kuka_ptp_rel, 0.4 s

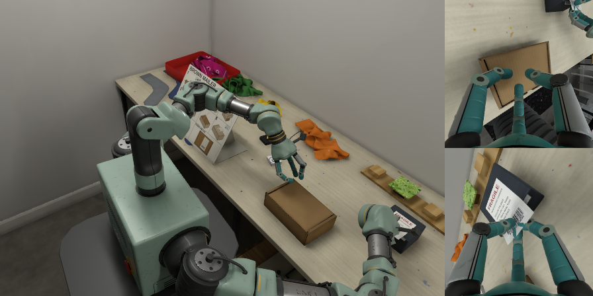R joints 75 39 -79 83 -149 67 28, 733 -246 79, 67 6 -74, -74 -6 -67, 2, tips 0 -15 146, 6 2 146, -5 1 146. L joints 93 37 -94 98 -101 61 -24, 583 60 143, 23 -53 -82, 32 -75 58, 26, tips 0 21 147, 18 -10 146, -18 -10 147. Torso joints 332. Base. Camera -115 -545 984, 41 65 -63, 86 -51 3

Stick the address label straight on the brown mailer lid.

R: PTP_REL {A1 0.05, A2 0.08, A3 -0.01, A4 0.27, A5 -0.10, A6 0.17, A7 0.11}
R: GRIP(0.0)
R: SET_index({index_x -0.8, index_y -0.5, index_z 0.2})
R: SET_middle({middle_x 1.0, middle_y -0.6, middle_z -0.5})
L: GRIP(26.1)
